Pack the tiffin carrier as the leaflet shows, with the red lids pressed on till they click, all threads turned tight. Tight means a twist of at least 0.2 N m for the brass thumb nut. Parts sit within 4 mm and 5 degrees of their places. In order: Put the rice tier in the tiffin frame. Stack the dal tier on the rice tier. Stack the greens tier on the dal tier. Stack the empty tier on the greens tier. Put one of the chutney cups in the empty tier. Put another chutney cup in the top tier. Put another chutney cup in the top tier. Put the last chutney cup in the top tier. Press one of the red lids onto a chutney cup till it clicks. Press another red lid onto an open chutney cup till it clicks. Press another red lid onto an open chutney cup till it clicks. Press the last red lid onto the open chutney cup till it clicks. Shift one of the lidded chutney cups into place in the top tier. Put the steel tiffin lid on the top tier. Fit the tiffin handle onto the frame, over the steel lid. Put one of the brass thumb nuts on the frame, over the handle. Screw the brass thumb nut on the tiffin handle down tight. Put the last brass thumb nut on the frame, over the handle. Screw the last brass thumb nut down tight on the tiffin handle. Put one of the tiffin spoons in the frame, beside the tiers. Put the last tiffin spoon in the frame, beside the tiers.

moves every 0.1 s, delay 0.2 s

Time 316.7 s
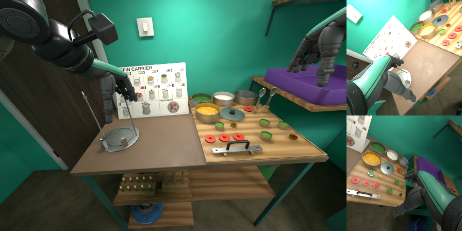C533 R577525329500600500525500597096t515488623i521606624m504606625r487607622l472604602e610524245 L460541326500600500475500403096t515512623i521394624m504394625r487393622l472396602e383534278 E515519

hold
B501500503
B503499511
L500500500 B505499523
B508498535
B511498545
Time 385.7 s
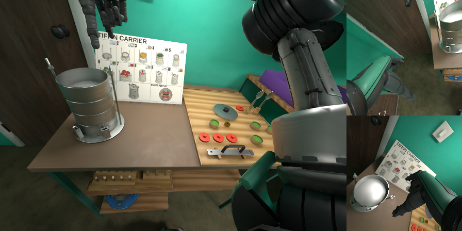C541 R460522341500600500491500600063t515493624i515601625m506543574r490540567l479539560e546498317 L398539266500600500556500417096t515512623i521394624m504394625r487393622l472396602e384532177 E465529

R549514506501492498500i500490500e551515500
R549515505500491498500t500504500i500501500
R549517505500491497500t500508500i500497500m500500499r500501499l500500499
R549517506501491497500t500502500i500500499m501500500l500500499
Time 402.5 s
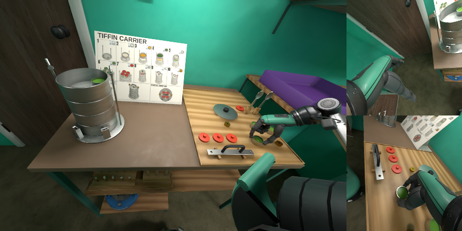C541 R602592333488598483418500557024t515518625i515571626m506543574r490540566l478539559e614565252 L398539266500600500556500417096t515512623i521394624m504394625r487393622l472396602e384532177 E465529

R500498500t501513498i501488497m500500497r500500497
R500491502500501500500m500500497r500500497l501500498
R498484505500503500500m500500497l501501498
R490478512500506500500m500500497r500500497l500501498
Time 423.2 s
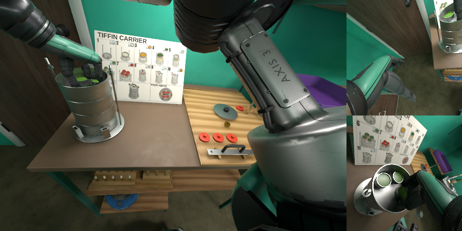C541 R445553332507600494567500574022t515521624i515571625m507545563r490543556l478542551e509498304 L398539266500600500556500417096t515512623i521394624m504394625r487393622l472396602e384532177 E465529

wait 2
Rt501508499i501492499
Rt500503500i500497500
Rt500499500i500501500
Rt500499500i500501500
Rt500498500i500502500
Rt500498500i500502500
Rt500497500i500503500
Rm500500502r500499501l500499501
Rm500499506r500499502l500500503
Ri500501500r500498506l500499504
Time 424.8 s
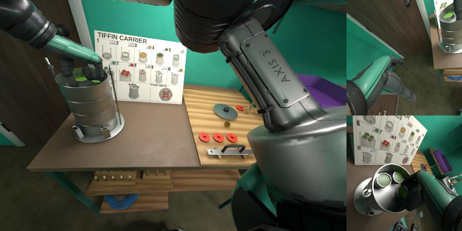C541 R445552332507600494567500574029t515516624i515577625m507544570r490541561l478540555e509497303 L398539266500600500556500417096t515512623i521394624m504394625r487393622l472396602e384532177 E465529

R506458510500497501500
R518460517501496502500r500500502
R530467521501496502500r500501502
R541476521501495503500e545482509
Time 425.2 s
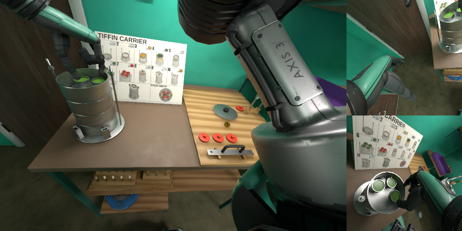C541 R447537336506600494565501576029t515516624i515577625m507544574r490539564l478539559e513492302 L398539267500600500556500417096t515512623i521394624m504394625r487393622l472396602e384532177 E465529

R547485518501495503500e553484509
R551493515501495502500
R552498513501495502500
R552502512501496502500
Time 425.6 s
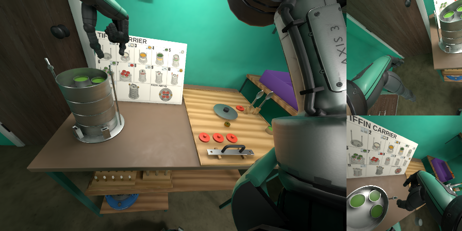C541 R462529343502600496560502580029t515516624i515577625m507544574r490540566l478539559e529487305 L398539266500600500556500417096t515512623i521394624m504394625r487393622l472396602e384532177 E465529

R552505511501496502500
R552507510501495502500
R553508509501495502500e557525505
R552509508501496502500e555535506
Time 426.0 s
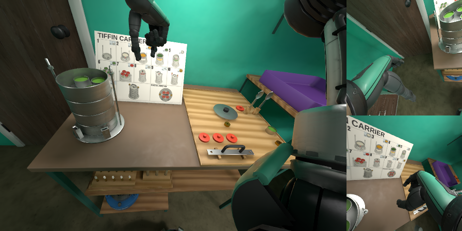C541 R487530350498600498553502585029t515516624i515577625m507544574r490540566l478539559e561490309 L398539266500600500556500417096t515512623i521394624m504394625r487393622l472396602e384532177 E465529

R552511508501496502500e552542503
R552512508501495502500e549545498
R552513507501495502500e545549494
R551513506501496502500e542549488
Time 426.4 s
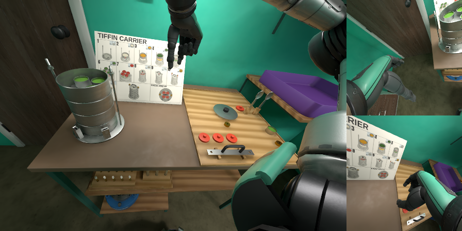C541 R507533353495600500548503588029t515516624i515577625m507544574r490540566l478539559e579502311 L398539266500600500556500417096t515512623i521394624m504394625r487393622l472396602e384532177 E465529

R551515505501496502500e538549483
R551515505501495502500e534548477
R552515505501495502500e531544473
R551516504501496502500e528540469
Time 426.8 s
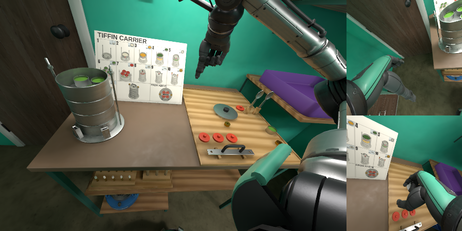C541 R529539356491600501541503591029t515516624i515577625m507544574r490540566l478539559e597523306 L398539266500600500556500417096t515512623i521394624m504394625r487393622l472396602e384532177 E465529

R551516504501496502500
R551517503501496502500
R550517503501495502500e517528460
R550518502501495502500e512524462
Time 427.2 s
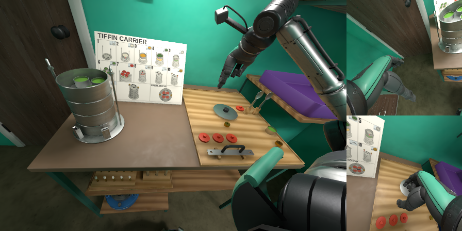C541 R554548358487599501534503594029t515516624i515577625m507544574r490540566l478539559e611546288 L398539267500600500556500417096t515512623i521394624m504394625r487393622l472396602e384532177 E465529

R550518502501496502500e508524465
R550518502502496502500e504524468
R550518501502495502500e502521470
R550520500501495502500e500518474
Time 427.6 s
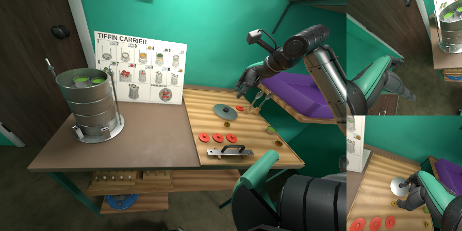C541 R573555359484599501528503596029t515516624i515577625m507544574r490540566l478539559e615553276 L398539266500600500556500417096t515512623i521394624m504394625r487393622l472396602e384532177 E465529

R550521499501496502500e499516476
R549520498501496503500e498514480
R549521497501495502500e497512484
R549521496502495502500e497510487
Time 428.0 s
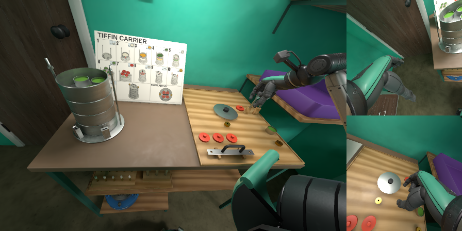C541 R597564359480598502520502598029t515516624i515577625m507544574r490540566l478539559e615563262 L398539266500600500556500417096t515512623i521394624m504394625r487393622l472396602e384532177 E465529

R548522493502496502500e497509489
R545522490501496502500e497508491
R540521487501496502500e497507492
R529520485501497501500
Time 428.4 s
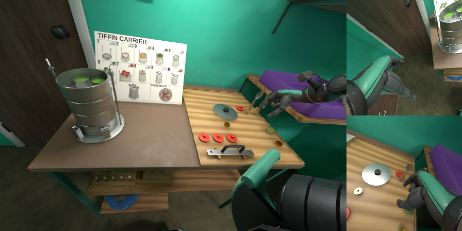C541 R616573357477597502514501599029t515516624i515577625m507544574r490540566l478539559e614566259 L398539267500600500556500417096t515512623i521394624m504394625r487393622l472396602e384532177 E465529

R517516486501498500500
R507509491
R502505497
hold
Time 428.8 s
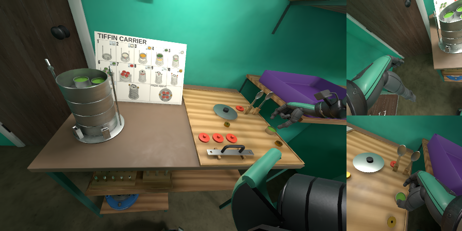C541 R628581351474597503509500600029t515516624i515577625m507544574r490540566l478539559e612569255 L398539267500600500556500417096t515512623i521394624m504394625r487393622l472396602e384532177 E465529

hold
hold
R502510500t500498500i500503500
R504520500t500495500i500506500
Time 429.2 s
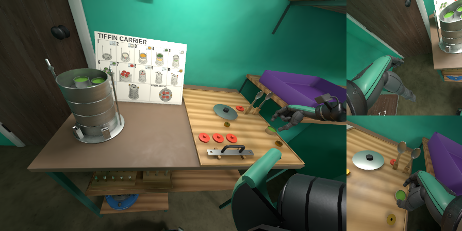C541 R629583351474597502509500600029t515516624i515577625m507544574r490540566l478539559e612570254 L398539267500600500556500417096t515512623i521394624m504394625r487393622l472396602e384532177 E465529

R505523500i500505500l500500501
R506523499
R506517500l501500501
R506509499
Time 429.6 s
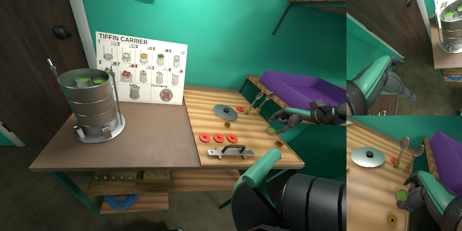C540 R629588351477597503508499600035t514513624i515581625m507544574r490540566l478539559e612571253 L398539267500600500556500417096t515512623i521394624m504394625r487393622l472396602e385532177 E465529

R506506499e498504504
hold
Rl500500499
hold
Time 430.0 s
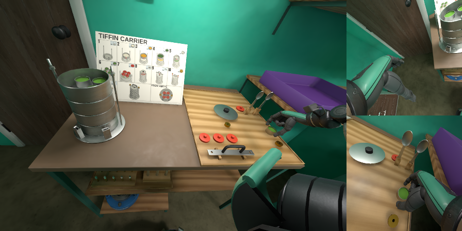C540 R629591351479598503508499600036t514511624i515582625m507544574r490540566l479539560e612572252 L398539267500600500556500417096t515512623i521394624m504394625r487393622l472396602e385532177 E465529

R506504499499501506500
R506503499498501509500
R507502499498501511500
hold
hold
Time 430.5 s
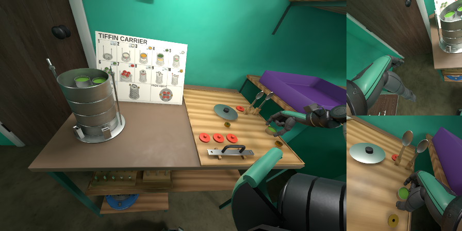C540 R629591351477597502507499600036t515511624i515582625m507544574r490540566l479539559e612572253 L398539267500600500556500417096t515512623i521394624m504394625r487393622l472396602e385532177 E465529

hold
Rt500505500i500495500
hold
Ri500495500
Rt500504500i500495500
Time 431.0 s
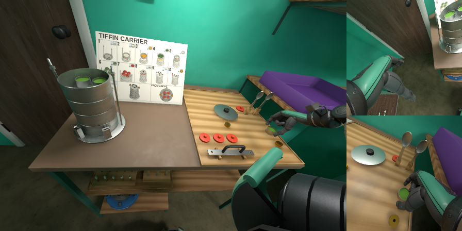C540 R629591351475597502507500600032t515514624i515579625m507544574r490540566l479539559e612572253 L398539267500600500556500417096t515512623i521394624m504394625r487393622l472396602e385532177 E465529

Rt500504500i500495500
Ri500495500
Rt500504500i500495500
Rt500504500i500495500
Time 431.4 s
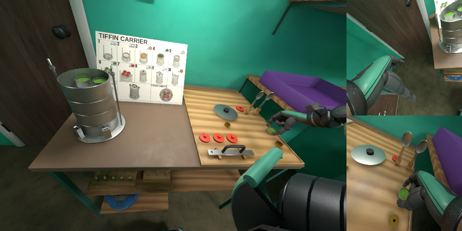C540 R629591351475597502507500600025t515518624i515574625m507544574r490540566l479539559e612572253 L398539267500600500556500417096t515512623i521394624m504394625r487393622l472396602e385532177 E465529

Rt500504500i500495500
Rt500501500i500498500
Rt501505499i501494499m500500499r500500499
Rt501510498i501490497m500500497r500500497l500500497
R508501501t501511498i501488497
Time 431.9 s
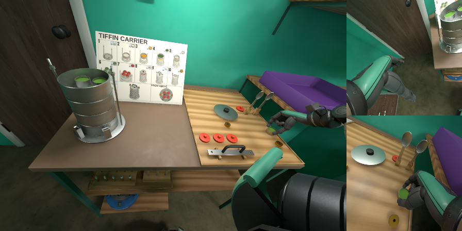C540 R629591351475597502507500600021t515521625i515570626m507544574r490540566l479539559e612572253 L398539267500600500556500417096t515512623i521394624m504394625r487393622l472396602e385532177 E465529

R508494504t501512498i501488497m500500497r500500497l501500497
R500486509499500507500m500500497r500500497l501501498
R488478516499497506500m500500497l500500498
R473474516499494505500t500507499i501494499m500500497r499500497l500500498
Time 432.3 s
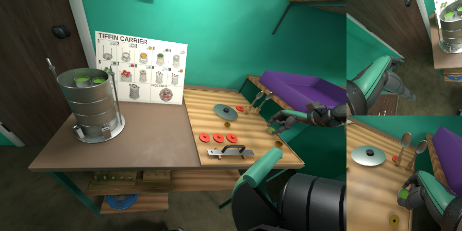C541 R628588352473596502508500600009t516528623i516561624m507544570r491540562l480540556e612571254 L398539267500600500556500417096t515512623i521394624m504394625r487393622l472396602e384532177 E465529

R460473513500493503500t500505499i501496500m500500497r499500497l500500498e502495515
R455473508500494502500t499495502i499507503m499500507r500500505l500499505e501497512
R470483504500496501500t499498502i499504503e500499507
R490494501t499499502i499502502
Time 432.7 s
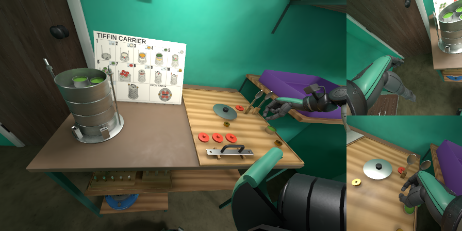C541 R613577358470595499499501600001t516534622i517557623m507543567r490540560l479539554e613567260 L398539266500600500556500417096t515512623i521394624m504394625r487393622l472396602e384532177 E465529

Rt500504500i500496500
R501500500500500500500t500506500i500494500
Rt500505500i500495500
Rt500504500i501495500
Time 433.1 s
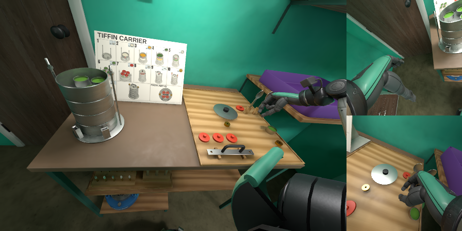C541 R610575358470595499498501600002t515534624i516559625m506544575r491540566l479539559e613567261 L398539266500600500556500417096t515512623i521394624m504394625r487393622l472396602e384532177 E465529

Ri501495500
R509501497500503500500t500493500i499508500
R523502492500508499500t500487500i499515499
R535504488500513498500t500482500i499520499
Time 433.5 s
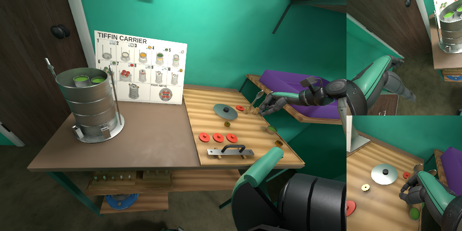C541 R610575358470595499498501600000t515538624i517553626m506544575r491540566l479539560e613567261 L398539266500600500556500417096t515512623i521394624m504394625r487393622l472396602e384532177 E465529

R543507485500515497500t500481500i499520500e499504485
R538511487500514497500t500484500i499516500e498505487
R526516491500511498500e496508489
R514515495500507499500e497506492
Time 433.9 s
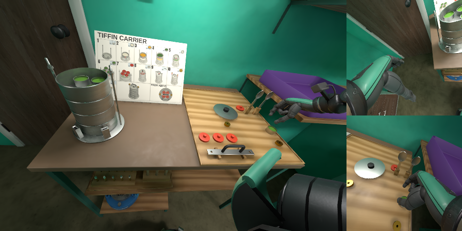C541 R627578353473596505520500598029t515516624i515578626m506544575r491540566l479539560e613569255 L398539266500600500556500417096t515512623i521394624m504394625r487393622l472396602e384532177 E465529

R506509498 L500500500
R505508499
hold
Rl499501501
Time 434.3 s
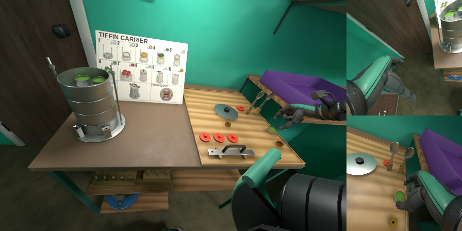C541 R631581352477597507525499597036t515511624i515582625m506544575r491540566l479539559e613570253 L399539266500600500556500417096t515512623i521394624m504394625r487393622l472396602e385532177 E465529

hold
hold
hold
R506516497
R507527495
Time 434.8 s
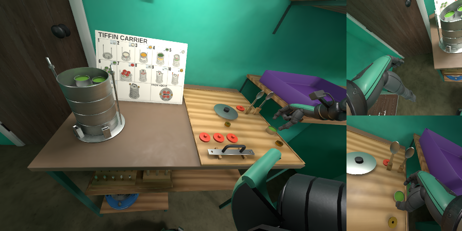C541 R631581352478597507525499597037t515511624i515582625m506544575r491540566l479539559e613570252 L399539266500600500556500417096t515512623i521394624m504394625r487393622l472396602e385532177 E465529

R507531496
R509530498l499500501
R510525499
R510514499
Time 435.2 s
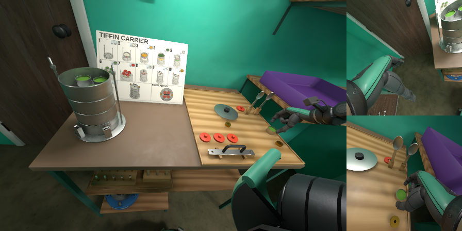C540 R631586351481598508524497597037t515511624i515582625m506544575r491540566l479539560e612572250 L399539266501600500556500417096t515512623i521394624m504394625r487393622l472396602e385532177 E465529

hold
hold
R510506498498501511500l500500499
R511505498498502513500
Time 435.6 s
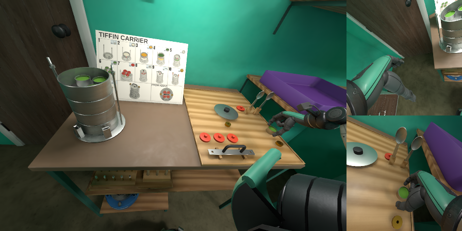C541 R630591351482598507524497597037t515511624i515582625m506544575r491540566l478539561e611573248 L399539266501600500556500417096t515512623i521394624m504394625r487393622l472396602e385532177 E465529

R512505499l501500499
hold
hold
Rt500503500i500497500
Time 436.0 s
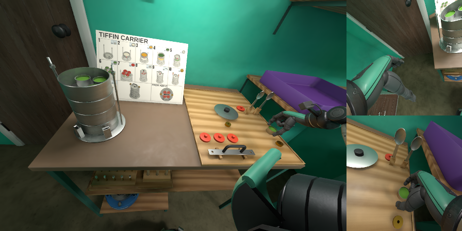C541 R630590351479598507525499597037t515511624i515582625m506544575r491540566l478539560e612573249 L399539266501600500556499417096t515512623i521394624m504394625r487393622l472396602e385532177 E465529

Rt500505500i500495500
Ri500495500
Rt500504500i500495500
Rt499504500i500495500
Ri500495500
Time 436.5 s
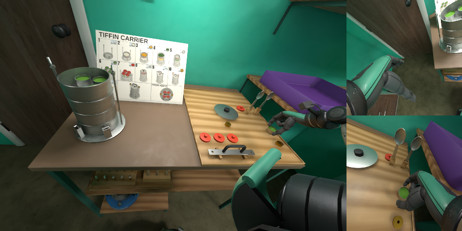C541 R630590351479598507525498597030t515515624i515577625m506544575r491540566l479539560e612573249 L399539266501600500556499417096t515512623i521394624m504394625r487393622l472396602e385532177 E465529

Rt500504500i500496500
Rt500504500i500495500
Rt500504500
Rt500504500i500498500
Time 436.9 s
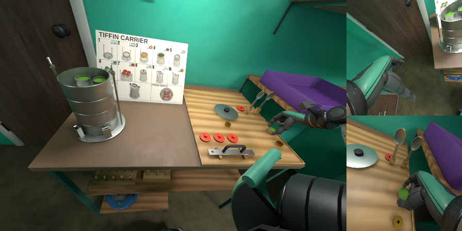C541 R630590351479598507525498597024t515519624i515573625m506544575r491540566l479539560e612573249 L399539266501600500556499417096t515512623i521394624m504394625r487393622l472396602e385532177 E465529

Ri500497499m500500499
Rt501507499i501493499m500500497r499501498l500500498
R513505498t501511498i501489498r500500497
R512498501m500500497l501500497e501499511
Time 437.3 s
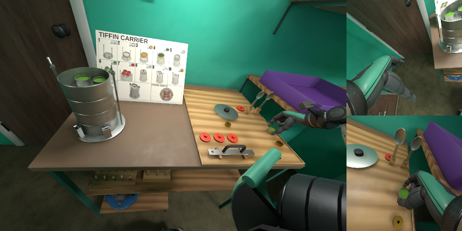C541 R630590351479598507525498597021t515521625i515571625m506544574r491540566l479539560e612573249 L399539266501600500556499417096t515512623i521394624m504394625r487393622l472396602e385532177 E465529

R510489504499500510500t501512498i501488498m500500497r500500497e503496516
R501477511500497509500t500509498m500500497r500500497l500500498e506491521
R489467517500494507500t500506499i500494499m500500497l500500498e508486526
R473465516499492506500t500505499i500495499m500500497r500500497l500500498e507486525
